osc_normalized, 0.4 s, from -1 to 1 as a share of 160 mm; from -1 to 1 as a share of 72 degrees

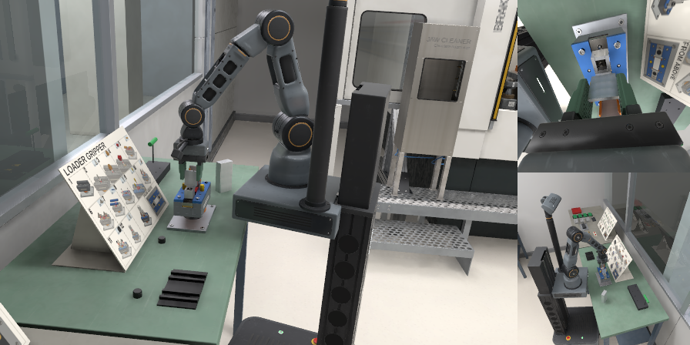R 321 183 1021, 0 0 -100, 97 25 0, 38. Base. Camera -263 1348 1516, 28 -89 -34, -94 -32 6

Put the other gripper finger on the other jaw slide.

[0.001, 0.001, -0.052, 0.000, 0.000, 0.000, -0.02, 0.000, 0.000, 0.000]
